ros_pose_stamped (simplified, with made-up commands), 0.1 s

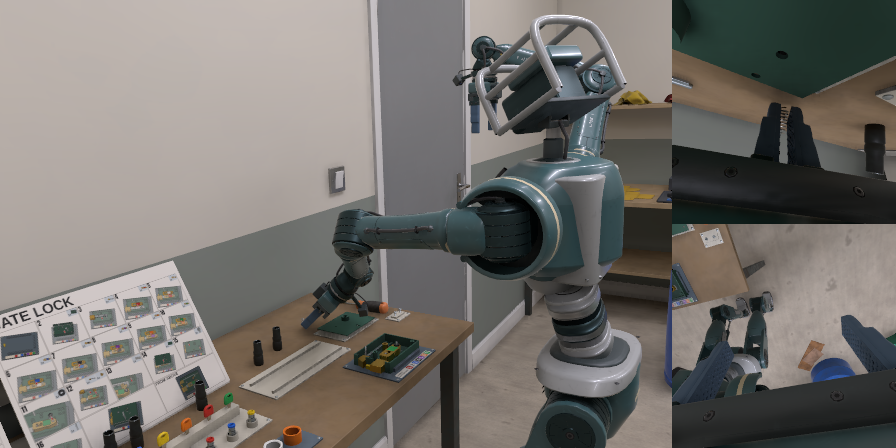R 312 -358 504, 0 0 -100, 0 -100 0, 110. L 641 60 22, 68 22 -70, -32 95 -1, 9. Base. Camera -288 1181 595, 58 -79 -21, -81 -58 -5
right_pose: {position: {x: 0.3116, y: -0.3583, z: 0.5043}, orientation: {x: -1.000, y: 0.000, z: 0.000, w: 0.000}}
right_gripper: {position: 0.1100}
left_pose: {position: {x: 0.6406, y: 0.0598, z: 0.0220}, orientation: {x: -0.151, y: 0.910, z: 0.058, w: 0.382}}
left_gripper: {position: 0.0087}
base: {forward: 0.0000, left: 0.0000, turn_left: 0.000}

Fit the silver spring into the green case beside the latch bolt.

right_pose: {position: {x: 0.3112, y: -0.3582, z: 0.5045}, orientation: {x: -1.000, y: 0.000, z: 0.000, w: 0.000}}
left_pose: {position: {x: 0.6274, y: 0.0605, z: 0.0524}, orientation: {x: -0.165, y: 0.915, z: 0.059, w: 0.364}}
left_gripper: {position: 0.0070}
base: {forward: 0.0001, left: 0.0000, turn_left: 0.000}
